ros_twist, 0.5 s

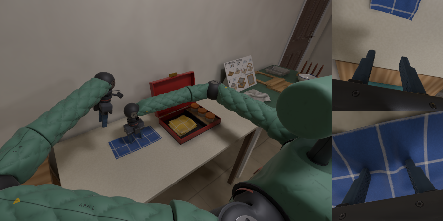R 744 199 813, 0 0 -100, 3 -100 0, 60. L 746 354 1014, 0 24 -97, -100 2 0, 42. Base. Camera 57 457 1531, 67 -47 -58, -57 -82 1

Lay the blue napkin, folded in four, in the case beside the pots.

right_twist: {linear: {x: 0.001, y: -0.001, z: -0.001}, angular: {x: 0.00, y: -0.01, z: -0.06}}
right_gripper: {position: 0.041}
left_twist: {linear: {x: 0.001, y: 0.000, z: -0.001}, angular: {x: 0.00, y: 0.00, z: 0.00}}
left_gripper: {position: 0.042}
cmd_vel: {linear: {x: 0.000, y: 0.000}, angular: {z: 0.000}}
